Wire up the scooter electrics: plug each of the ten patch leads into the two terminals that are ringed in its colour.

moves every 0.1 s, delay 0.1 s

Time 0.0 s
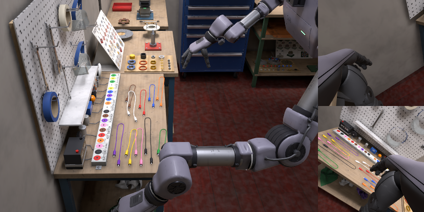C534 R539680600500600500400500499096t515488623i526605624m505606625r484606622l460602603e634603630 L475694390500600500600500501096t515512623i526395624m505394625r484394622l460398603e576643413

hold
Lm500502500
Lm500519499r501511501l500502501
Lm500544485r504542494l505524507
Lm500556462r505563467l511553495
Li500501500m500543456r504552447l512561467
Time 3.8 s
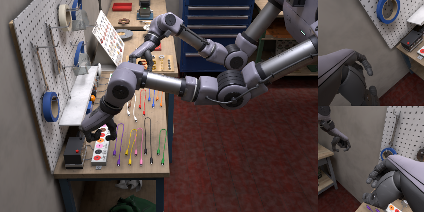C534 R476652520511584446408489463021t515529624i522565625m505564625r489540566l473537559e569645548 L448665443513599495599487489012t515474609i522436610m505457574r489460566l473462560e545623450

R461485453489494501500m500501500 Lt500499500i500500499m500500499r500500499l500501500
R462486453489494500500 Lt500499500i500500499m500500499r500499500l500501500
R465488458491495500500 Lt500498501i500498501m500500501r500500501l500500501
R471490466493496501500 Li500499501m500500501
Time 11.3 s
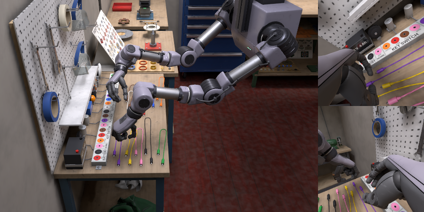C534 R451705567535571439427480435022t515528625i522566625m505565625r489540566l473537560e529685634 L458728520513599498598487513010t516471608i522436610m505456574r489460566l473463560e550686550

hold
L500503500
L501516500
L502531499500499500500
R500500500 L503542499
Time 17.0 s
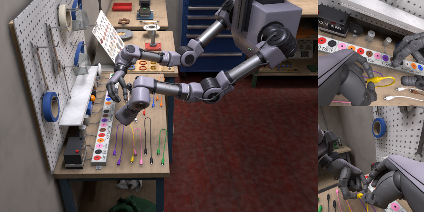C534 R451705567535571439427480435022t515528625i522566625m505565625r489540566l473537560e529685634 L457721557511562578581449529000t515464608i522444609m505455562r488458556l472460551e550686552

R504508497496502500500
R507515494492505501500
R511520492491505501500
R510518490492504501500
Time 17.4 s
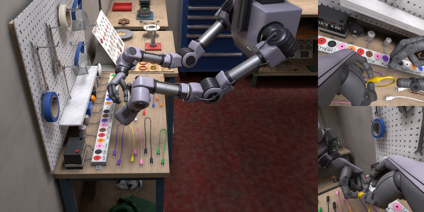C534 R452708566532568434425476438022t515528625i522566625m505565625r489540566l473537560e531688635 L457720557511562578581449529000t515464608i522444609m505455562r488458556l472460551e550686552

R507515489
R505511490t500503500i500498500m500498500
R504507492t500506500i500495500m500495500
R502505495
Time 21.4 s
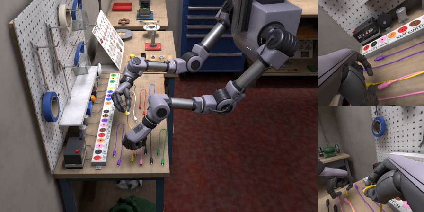C534 R455715560529563428423471443003t515539624i521557625m505557625r488543556l472540551e537693633 L467740519496600499593504536010t515471608i522436610m505457574r489460566l473463559e567703555

L498518501500497505500
Rt503518493 L499515499
L499510499499499501500
L500507500
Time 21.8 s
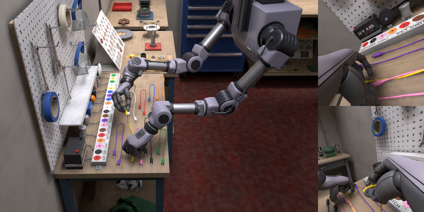C534 R456715560529563428423471443003t515539624i521557625m505557625r488543556l472540551e537693633 L466748519490599498591510541010t515471608i522436610m505457574r489460566l473463559e569705557

L500504501
L500502500
hold
hold
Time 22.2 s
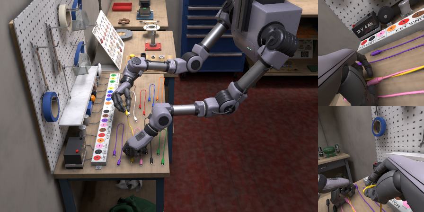C534 R456715560529563428423471443003t515539624i521557625m505556625r488543556l472540551e537693633 L466750519489599498591511541009t515471608i522436610m505457574r489460566l473463559e570705557

hold
hold
L500500501t501498500i500502500
Lt501495500i500505500
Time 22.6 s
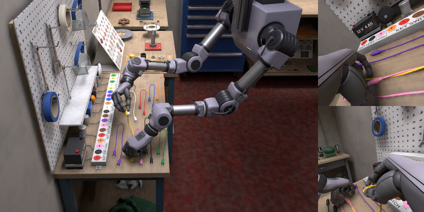C534 R456715560529563428423471443003t515539624i521557625m505556625r488543556l472540551e537693633 L466750519489599498591511541009t515471608i522436610m505457574r489460566l473463559e570705557

hold
Li500505500
Lt500498500i500505500
Lt500498500i500505500
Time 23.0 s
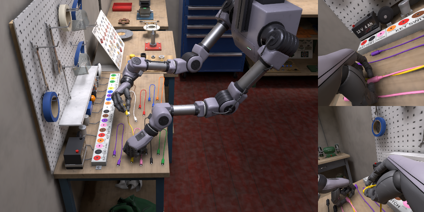C534 R456715560529563428423471443003t515539624i521557625m505556625r488543556l472540551e537693633 L466750519489599498591511541003t516467608i522441610m505457574r489460566l473463559e570705557

Lt500503500i500506499
Lt500501500i500502499
L500497500t500497498i500504497m500500499
L500494500t501492497i500506496m500500497r500500497l500500498
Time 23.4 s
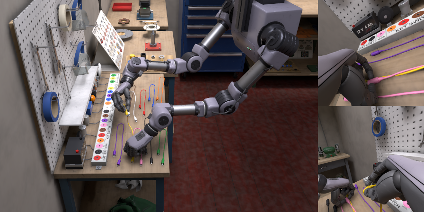C534 R456715560529563428423471443003t515539624i521557625m505556625r488543556l472540551e537693633 L466750519489599498591511541003t516469609i522445611m505457574r489460566l473463559e570705557

L500490500t501491497i500507496
L500489500m500500497r500500497l500500497
L500491500m500500497r500500497
L500494500m500500497l500500498
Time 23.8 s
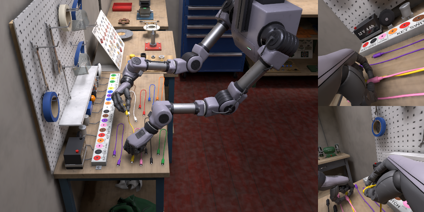C534 R456715560529563428423471443003t515539624i521557625m505556625r488543556l472540551e537693633 L466747519489599498591511541000t515465608i522444610m505457571r489460563l473462557e570705557

L500496500m500500497r500500497l500500498
Li499508495m500500497r500499497l500500498
Lm500500497l500499498
Lm500500497r500499497l500499498
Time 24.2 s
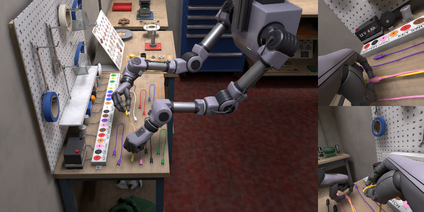C534 R456715560529563428423471443003t515539624i521557625m505556625r488543556l472540551e537693633 L466745519489599498591511541000t515465608i522444610m505457567r488459559l473462554e569705557

Rt501518493i499488495 Li499507496m500500497r500499498l500499498
Lt501495499i500506497m500499498l500499498
L500499500t501496499i500505497r500499499
L500498500t501497499m500499501r500499501l500499500
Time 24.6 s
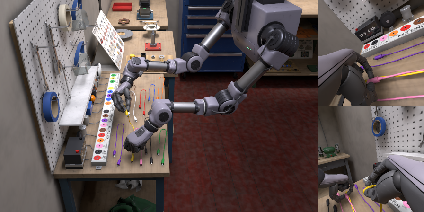C534 R456715560529563428423471443003t515539624i521557625m505557625r488543556l472540551e537693633 L466745519489599498591511541000t515465608i522444611m505456563r488458556l472461552e569705557

L500498500i500505497m500500502r500500502l500500501
L500498500m500500503l500500502
L500498500t501498499r500501502l500501502
Li500504498m500500503r500501502l500501502
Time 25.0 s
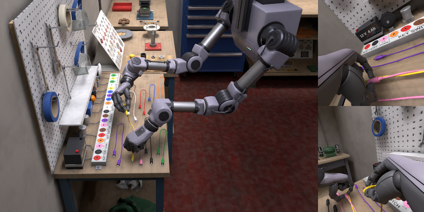C534 R456715560529563428423471443003t514539624i521557625m505557625r488543556l472540551e537693633 L466744519489599498591511541001t515466608i522444611m505456566r488458559l473461553e569705557

Lr500501502
Ll500500502
Lm500500501r500500502
Lm500501501
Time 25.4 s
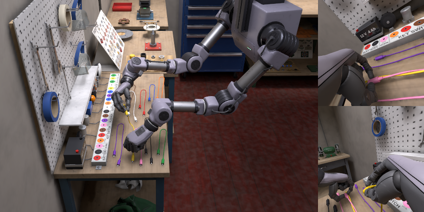C534 R456715560529563428423471443003t514539624i521557625m505557625r488543556l472540551e537693633 L466744519489599498591511541001t516466608i522444611m505456568r489459560l473462555e569705557

Rt503518493i499489496m500490495 L499501500
L497503500m500500501
L495506500
L494508500
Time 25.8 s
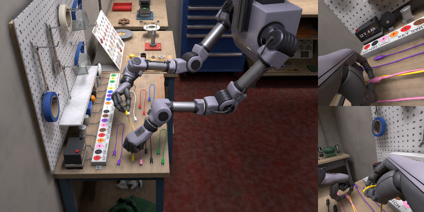C534 R456715560529563428423471443003t515539624i521557625m505556625r488543556l472540551e537693633 L465745520489599498591511541001t516466608i522444611m505456569r489459562l473461556e568704557

L494510500
L496509499
L498508499
L500506500
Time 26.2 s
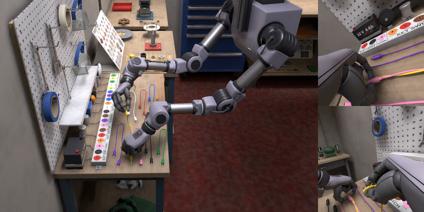C534 R456715560529563428423471443003t515539624i521557625m505556625r488543556l472540551e537693633 L463748519489599498591511541001t516466608i522444611m505456570r489459562l473461556e567703557

L500503501t500498500i500503498m500500501
Lt500500499i500500498m500500502r500501502l500501502
L500501501t500503500i501495499m500500504r500501503l500501503
L500500501t500505500i501492499m500500504r500501504l500501503
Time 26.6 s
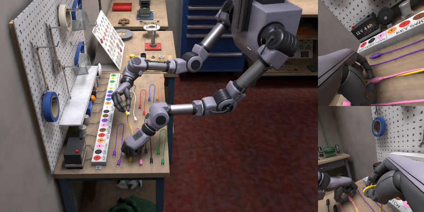C534 R456715560529563428423471443003t515539624i521557625m505556625r488543556l472540551e537693633 L463750520489599498591511541003t515467608i522443610m505456572r489460563l473462557e567703557

L500500502i501492500l500500502
L500498501i500496500
L500498501
L502498500
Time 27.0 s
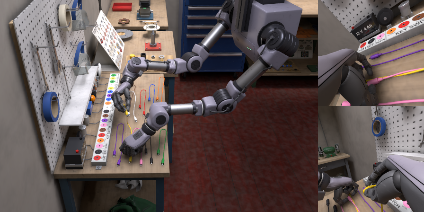C534 R456715560529563428423471443003t515539624i521557625m505556625r488543556l472540551e537693633 L463749520489599498591511541010t515471608i522436610m505456574r489460566l473462559e567703557

L504499501
L505500501
L505501501
L505501500
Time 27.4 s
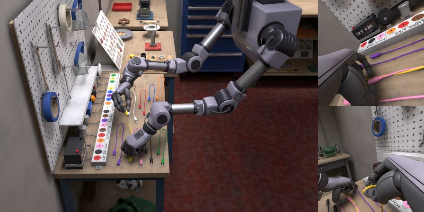C534 R456715560529563428423471443003t515539624i521557625m505556625r488543556l472540551e537693633 L465749520489599498591511541010t515471608i522436610m505456574r489460566l473462559e568704557

L504500500
hold
hold
hold
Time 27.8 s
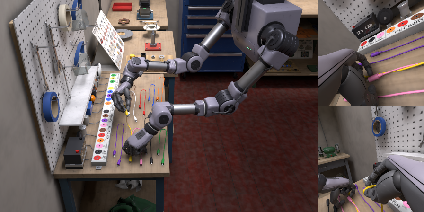C534 R456715560529563428423471443003t515539624i521557625m505556625r488543556l472540551e537692633 L466749520489599498591511541010t515471608i522436610m505456574r489460566l473462559e570705558

hold
L501500500t500497500i500501500
L502500500
L502501501t501495499i500504499m500500499r500500499l500500499
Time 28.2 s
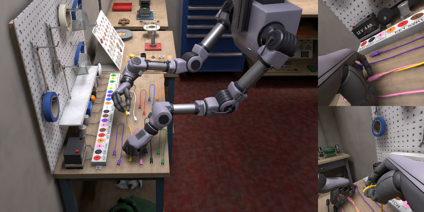C534 R456715560529563428423471443003t515539624i521557625m505556625r488543556l472540551e537693633 L466749520489599498591511541009t515470608i522436610m505456574r489460566l473462559e570705558

L502501501t500501500i500501500m500501500r500499500l500500501
L502501500t500499499i500502499m500500499r500500499l500500499
L501501500t500497499i500504498m500500497r500500498l500500498
Rt504518493 L500502500t500501500i500501500m500500501r500500501l500501500
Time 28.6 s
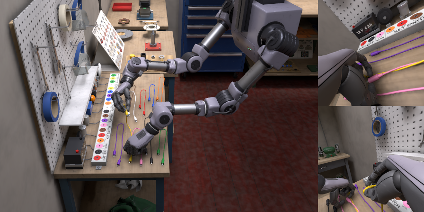C534 R456715560529563428423471443003t515539624i521557625m505556625r488543556l472540551e537693633 L467749521489599498591511541006t516468608i522438609m505457574r489460565l473462559e571706558

L499502500t500499500i500502500m500500501r500500501l500500501
Lt500502501i500498501
hold
Li500498501
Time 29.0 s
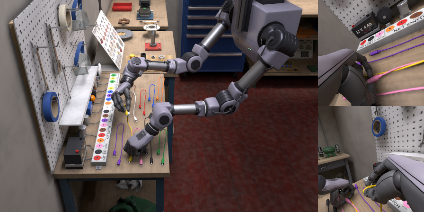C534 R456715560529563428423471443003t516538624i521557625m505556625r488543556l472540551e537693633 L467750521489599498591511541005t516468608i522440609m505456574r489460566l473462559e570706558

hold
hold
hold
hold
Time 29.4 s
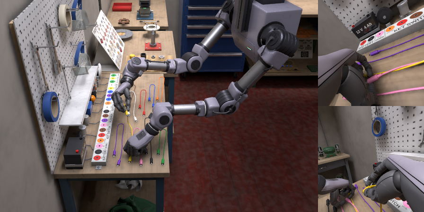C534 R456715560529563428423471443003t516538624i521557625m505556625r488543556l472540551e537693633 L467750520489599498591511541006t516468608i522439610m505456574r489460566l473462559e570706558

Rt502518493i499488495
Lt500498500i500501500
L499501500t500495500i500505500
Lt500495500
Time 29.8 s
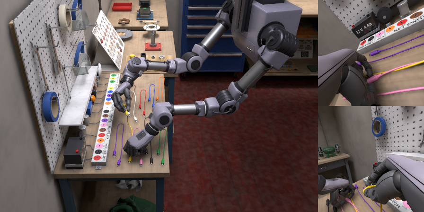C534 R456715560529563428423471443003t516538624i521557625m505556625r488543556l472540551e537693633 L467750520489599498591511541005t516468608i522439610m505456574r489460566l473462559e570706558

Lt500496500i500505500
Lt500501500i500501499
Lt501498499i500504498m500500499r500500499l500500499
L500500500t501495497i500506496m500500497r500500497l500500497
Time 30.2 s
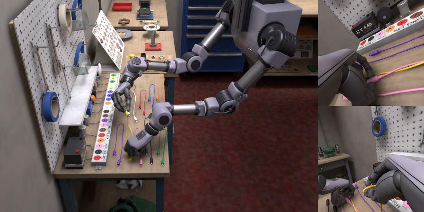C534 R456715560529563428423471443003t516538624i521557625m505556625r488543556l472540551e537693633 L467750520489599498591511541001t515465609i522442610m505456574r489460566l473462559e570706558

L500497500t501493497i500507497
L500494500m500500497r500500497
L499490500m500500497r500500497l500500498
L498488500501501499500m500500497l500500498
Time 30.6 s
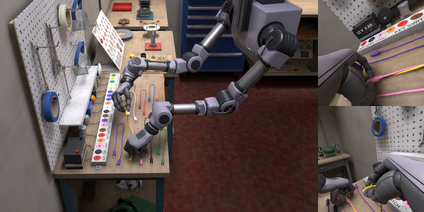C534 R456715560529563428423471443003t516538624i521557625m505556625r488543556l472540551e537693633 L467748520489599498591511541000t515464608i522444610m505456570r489460562l473462556e570705558

L493490499501504498500m500500497r500500497l500500498
L487493498500507497500m500500497r500499497l500500498
L481497498500511495500
L477500499501514494500m500500497r500499497l500499498
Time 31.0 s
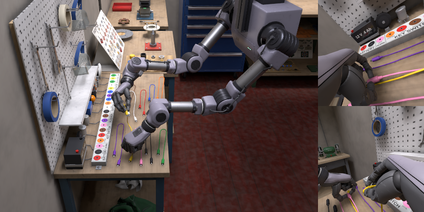C534 R456715560529563428423471443003t516538624i521557625m505556625r488543556l472540551e537693633 L463745520492600499593508535000t515464608i522444610m505456567r488459559l473462554e567703556

L478502499501513494500
L484505499500510496500
L492509499500505498500m500499498r500499499l500499499
L498511500500502499500
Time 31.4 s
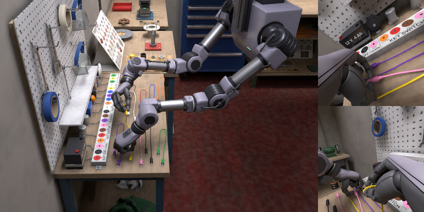C534 R455715560529563428423471443003t516538624i521557625m505556625r488543556l472540551e537693633 L456747520500600500598500519000t515464608i522444610m505456564r488459556l473461552e556693551

Rt501518494 L500510500
L500507500r500499500l500499499
hold
hold
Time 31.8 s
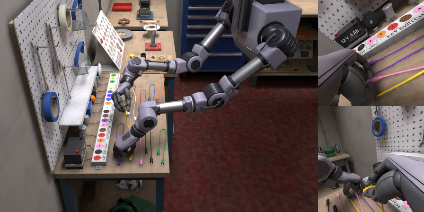C534 R456715560529563428423471443003t514538625i521556625m505556625r488543556l472540551e537693633 L456750520500600500598500518000t515464608i522444610m505455563r488457556l472460551e555692550

hold
hold
L499500499t501499499i500501498m500501504r500502504l500501503
Rt503519493i499490496 Lt500504500i500495499m500502508r500501506l500501505
L500500498t500507500i501492500m500501507r500502508l501502508
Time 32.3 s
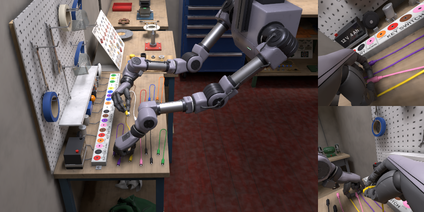C534 R456715560529563428423471443003t514538625i521556625m505556625r488543556l472540551e537693633 L455750520500600500598500518000t515464608i522444610m505456564r488457557l472460551e555692550

L500497499t500507501i501492501m500500506r500502507
L500494499t500504501i500496501m500499505r500501504
L501490500
L502488499m500500502
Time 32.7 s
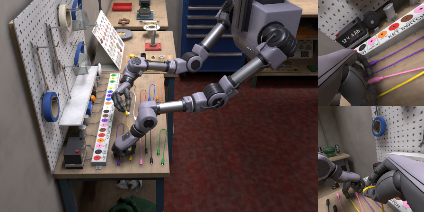C534 R456715560529563428423471443003t515538625i521556625m505556625r488543556l472540551e537693633 L455749519500600500598500518010t515471608i522435610m505457572r489460566l473462559e554692549

L506484494500502500500
L510482489501503500500
L513483484500505500500
L513485482500506500500
